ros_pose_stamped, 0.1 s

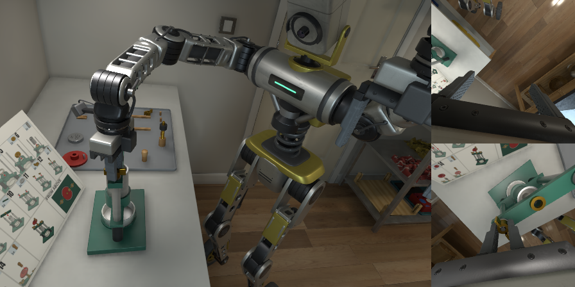R 580 -89 267, 0 0 -100, -80 -61 0, 20. L 415 342 535, 0 0 -100, 0 100 0, 110. Base. Camera 813 385 739, -62 -53 -57, -72 67 17
right_pose: {position: {x: 0.5801, y: -0.0894, z: 0.2667}, orientation: {x: -0.896, y: 0.444, z: 0.001, w: 0.001}}
right_gripper: {position: 0.0196}
left_pose: {position: {x: 0.4151, y: 0.3420, z: 0.5348}, orientation: {x: -0.001, y: 1.000, z: 0.000, w: 0.000}}
left_gripper: {position: 0.1100}
base: {forward: 0.0000, left: 0.0000, turn_left: 0.000}

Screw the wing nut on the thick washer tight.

right_pose: {position: {x: 0.5801, y: -0.0894, z: 0.2668}, orientation: {x: -0.779, y: 0.627, z: 0.001, w: 0.001}}
right_gripper: {position: 0.0000}
base: {forward: 0.0002, left: 0.0000, turn_left: 0.000}
